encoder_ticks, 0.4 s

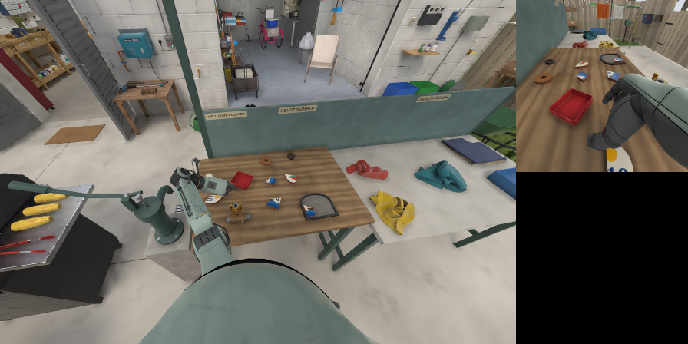R joints -29 36 60 -47 -105 142, 698 133 84, 49 -19 -85, -36 -93 0, 53, tips 19 7 148, 19 105 150, 8 52 89, -14 48 80. Torso joints 713. Base. Camera 109 -5 842, 67 -5 -74, -7 -100 0
1716,2453,2736,1509,850,3663,53,19,7,148,19,105,150,8,52,89,-14,48,80,713,0,0,2048

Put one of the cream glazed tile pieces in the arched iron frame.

1627,2473,2643,1514,835,3813,53,19,7,148,19,106,150,8,53,89,-14,48,79,713,0,0,2048
